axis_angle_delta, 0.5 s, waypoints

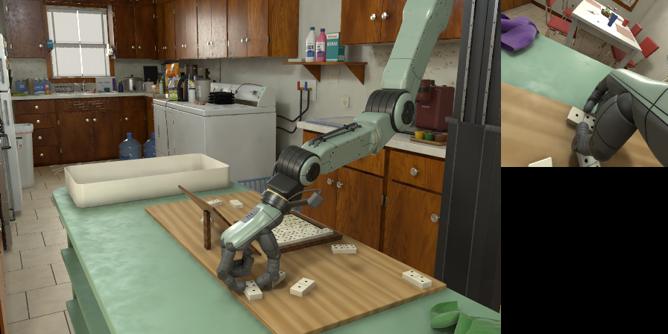R 651 337 20, -2 16 -99, 100 9 -1, 11, tips 22 34 129, 24 74 131, 8 52 89, -13 48 79. Camera 816 1125 446, -20 -95 -22, -98 21 0

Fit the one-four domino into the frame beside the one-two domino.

position: -0.5 -0.8 2.3; gripper: 0.0; thumb: 0.1 0.5 -0.2; index: 0.1 -0.4 -0.2; middle: 0.0 0.0 -0.7; ring: 0.0 0.0 -0.7
